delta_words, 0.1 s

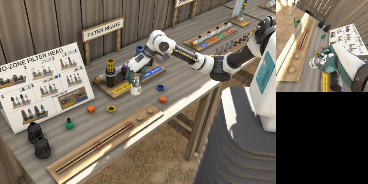R 44 811 1031, 0 100 1, -89 0 -46, 20, tips 15 28 124, 24 63 125, 7 64 125, -10 43 56, -22 42 51. Base. Camera 987, 4 65 76, 100 -6 0

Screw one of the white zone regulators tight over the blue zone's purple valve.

R right 27 up 12 away 17 ccw 6 close 15t503526491i498488496m499487495r500500500l501500500 B500500500
